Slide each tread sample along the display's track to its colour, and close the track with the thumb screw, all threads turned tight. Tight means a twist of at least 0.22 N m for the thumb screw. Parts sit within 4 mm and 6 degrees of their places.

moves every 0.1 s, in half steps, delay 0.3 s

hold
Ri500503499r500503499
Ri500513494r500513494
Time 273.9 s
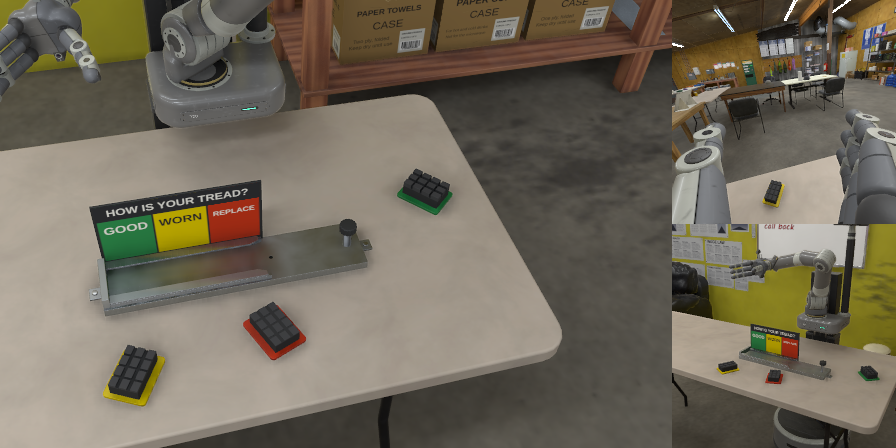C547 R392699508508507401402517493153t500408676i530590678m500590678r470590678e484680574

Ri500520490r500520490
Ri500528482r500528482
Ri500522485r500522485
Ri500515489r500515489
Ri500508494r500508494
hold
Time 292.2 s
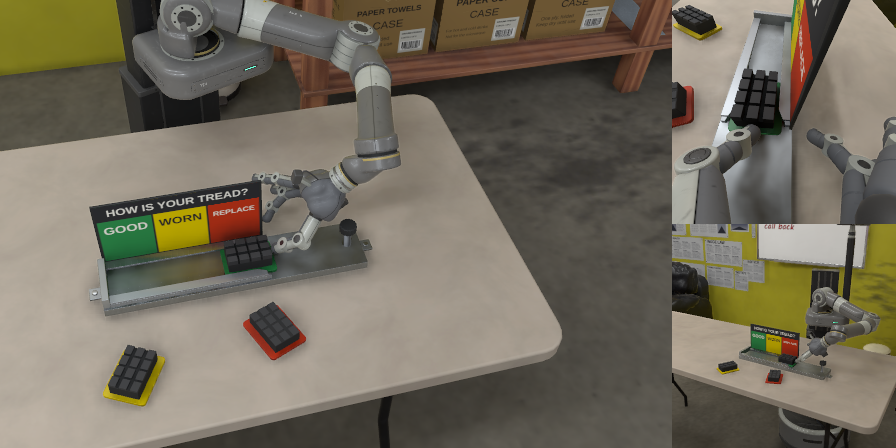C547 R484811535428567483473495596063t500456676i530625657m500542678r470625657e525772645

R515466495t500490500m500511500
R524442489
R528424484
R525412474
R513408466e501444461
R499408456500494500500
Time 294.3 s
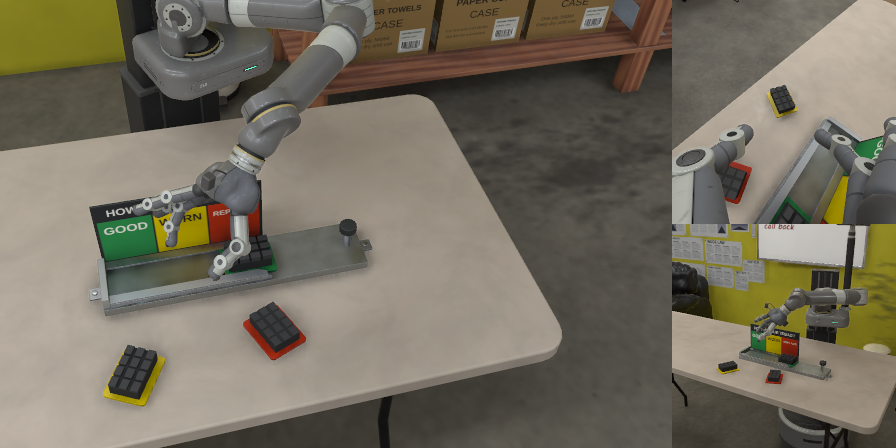C547 R449774483455571446419494559083t500446676i530625657m500552678r470625657e519729614

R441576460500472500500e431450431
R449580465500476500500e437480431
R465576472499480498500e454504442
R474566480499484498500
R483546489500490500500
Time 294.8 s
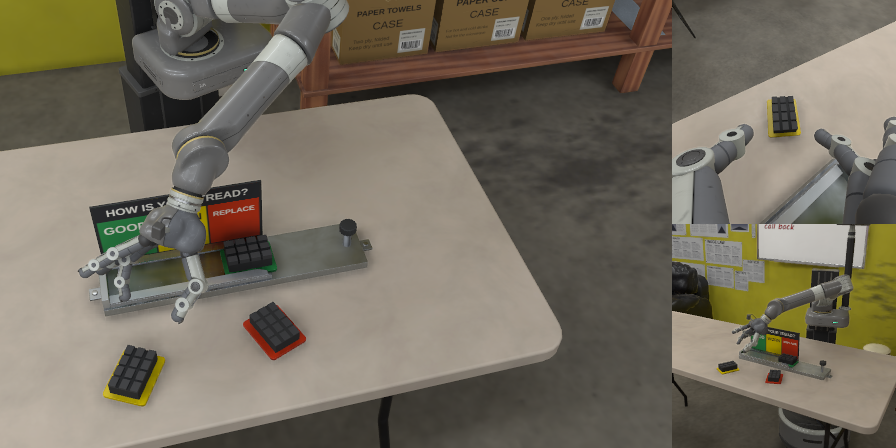C547 R432792469473572436406494534083t500446676i530625657m500552678r470625657e502713595

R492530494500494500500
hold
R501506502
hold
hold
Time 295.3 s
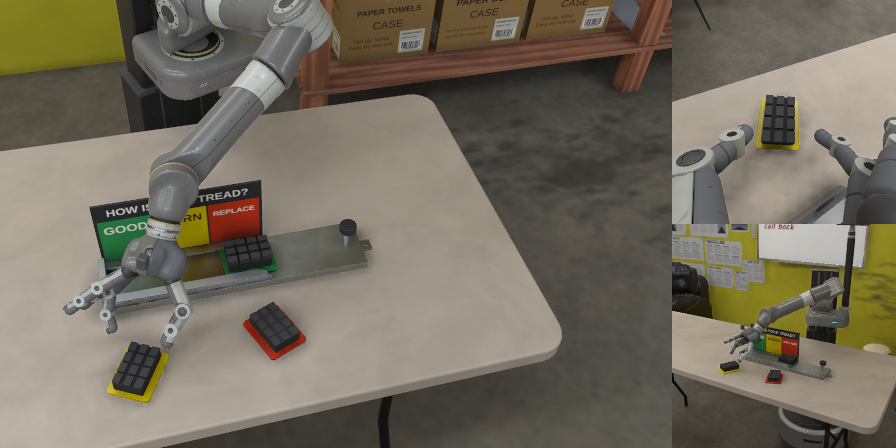C547 R427805465480572433403494523083t500446676i530625657m500552678r470625657e495716584

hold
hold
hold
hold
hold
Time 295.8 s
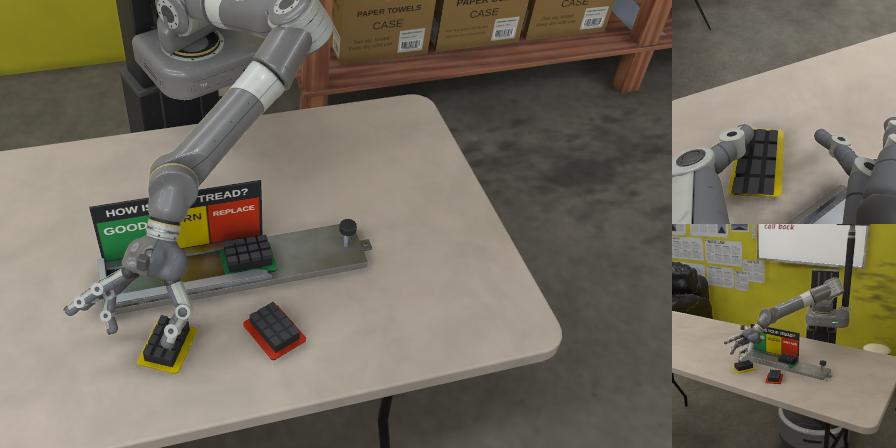C547 R427806465480572433403495523083t500446676i530625657m500552678r470625657e495717584

R514498514510502499500
R527494527520502497500
R532488531527502497500e507486514
R531490533531502497500e515506512
R534494535535504498500e508508504
R532496535535506498500
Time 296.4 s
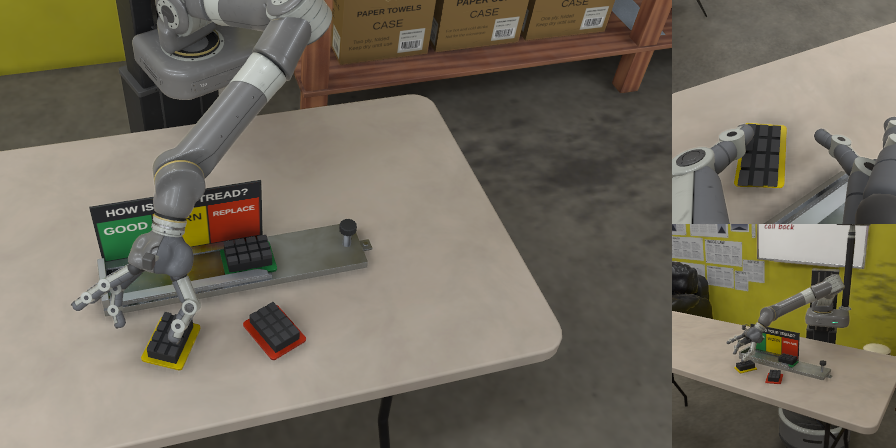C547 R430805469481578441403494523083t500446676i530625657m500552678r470625657e494713585

R529500532529506498500
R524506525523504498500
R514504514
R504502505504500501500
hold
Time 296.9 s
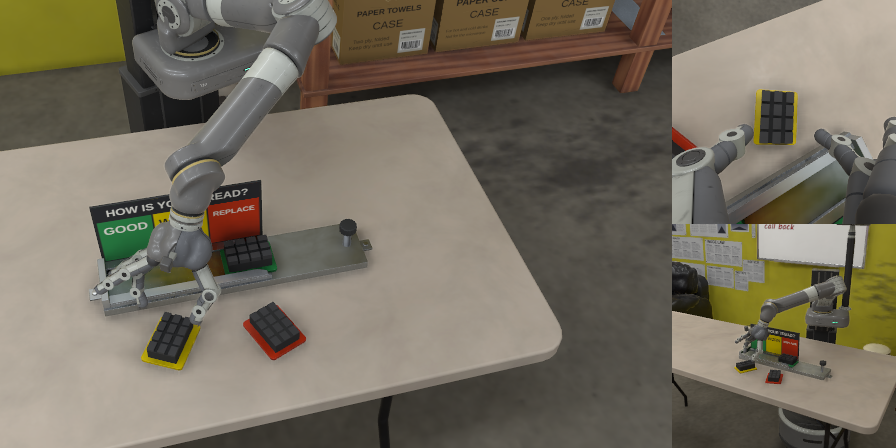C547 R439804479480592466404489525083t500446676i530625657m500552678r470625657e496714587

hold
R500514494t500504500m500496500
R499530490502498499500t500505500m500495500
R498538488t500505500m500495500
R498538488t500508500m500492500
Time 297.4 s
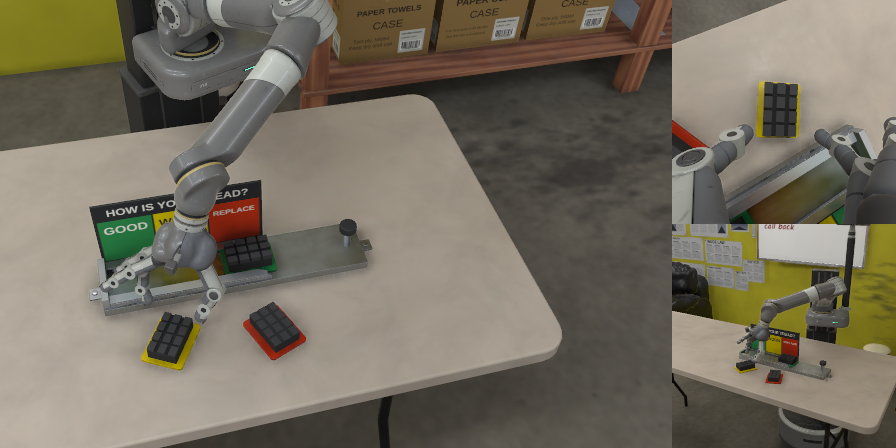C547 R440805480480593469404488525083t500446676i530625657m500552678r470625657e497715587

R498532494t500501500m500499500
R499524498t500506500i500497502m500491500r500497502
R499512498t500503500i500501500m500497500r500501500
Rt500505500m500495500
Rt500505500i500502499m500495500r500502499
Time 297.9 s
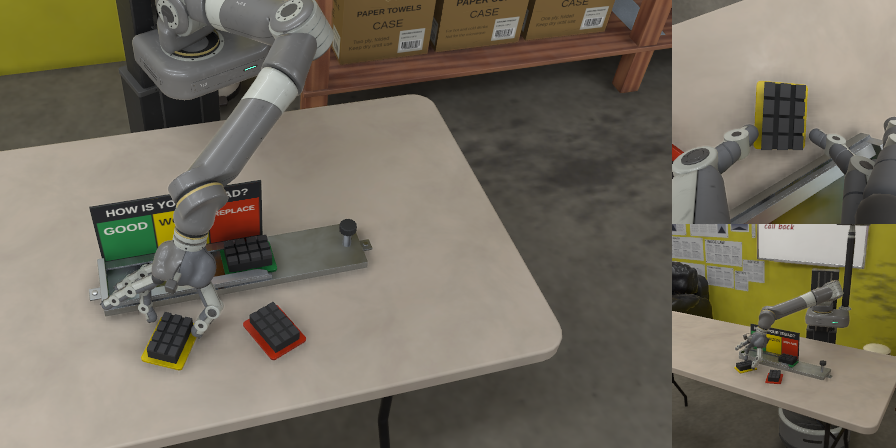C547 R440815477481593470404488524069t500453676i530625657m500545678r470625657e495720583

Rt500505500
Rt500505500m500495500
Rt500505500m500495500
Rt500501500m500498500
Rt500508498i500497502m500487497r500497502
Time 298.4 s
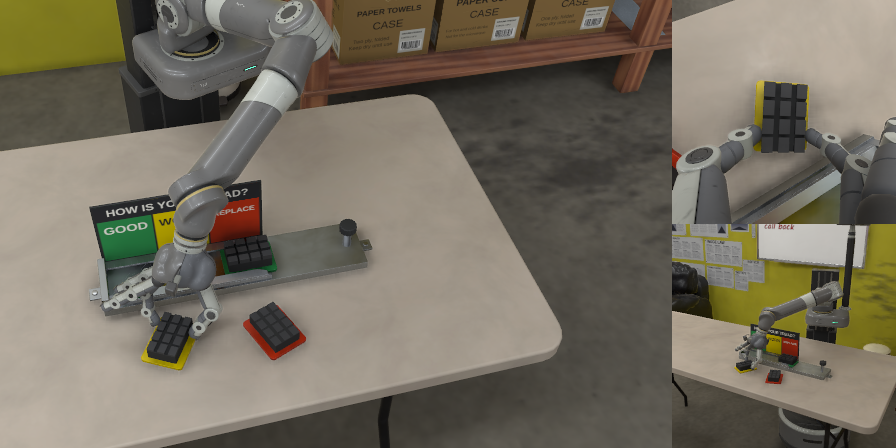C547 R440816477481593470404488524056t500459676i530625656m500538678r470625656e495721582

Rt500515496i500494505m500476493r500494505
Rt500520495i500492507m500470491r500492507
Ri500492506m500472491r500492506
Rt500521495i500492506m500471491r500492506
Ri500492506r500492506
Ri500492505r500492505
Ri500492505r500492505
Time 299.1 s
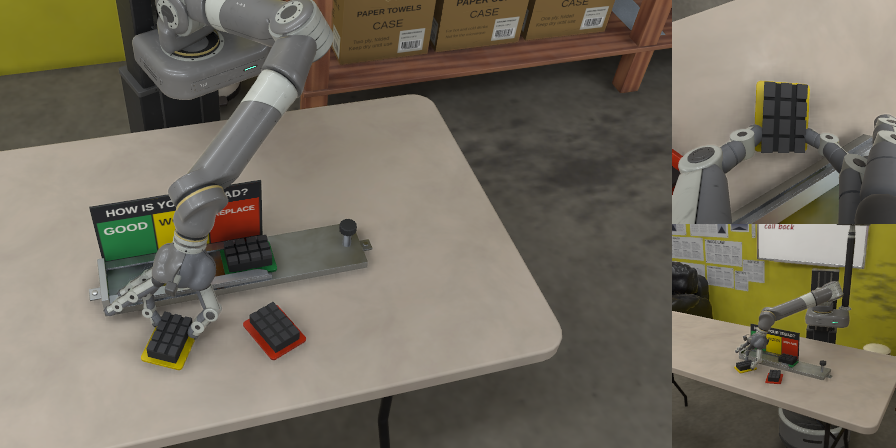C547 R440816477481593470404488524051t500461676i530616664m500535677r470617664e495721582

Ri500492505r500492505
R511494502499502498500i500492504r500492505
R531482508499508498500
R552470520499514498500i500495502r500492505
R572460529500520500500i500495502r500492505e548508551
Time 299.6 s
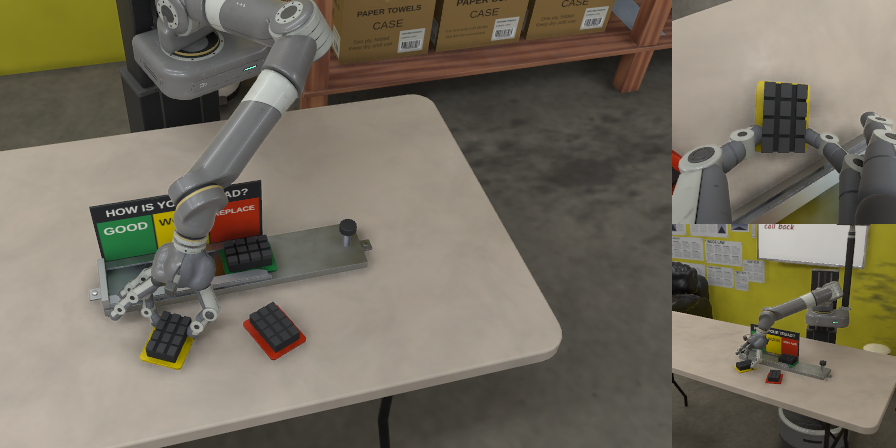C547 R439815477480593470404487524051t500461676i530605672m500535677r470614666e495721582

R584456538498526501500i500495502r500492505e555516559
R589460542500530500500r500492504
R589464547501532502500
R588468549501536502500r500496502
R588472549502536499500r500497501
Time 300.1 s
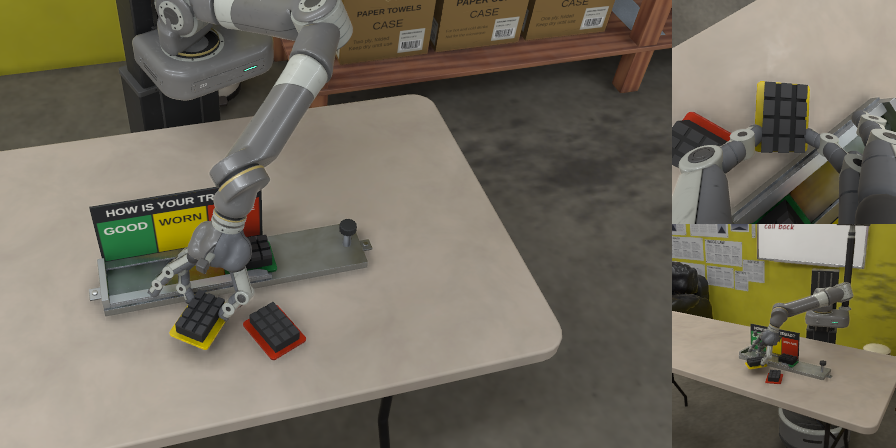C547 R457806485476593473410489542051t500461676i530596676m500535677r470601673e505722593

R588474549502536499500
R584476551502536499500
R583480555502536499500e522524532
R585484559501536502500e520522533
R584492563501536502500e518518532
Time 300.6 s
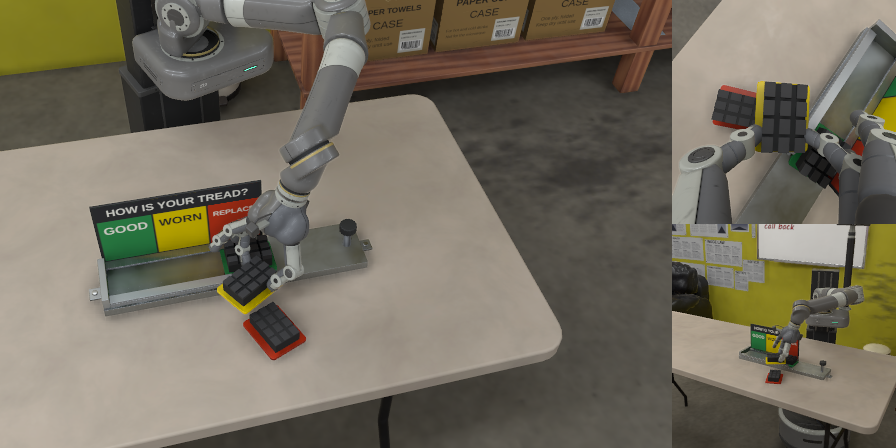C547 R482798499468593483429488569051t500461676i530595676m500535677r470595676e515726607

R579502567502536499500
R569514573502534499500
R549532572502528499500
R520550561502522499500
R497552544502518499500
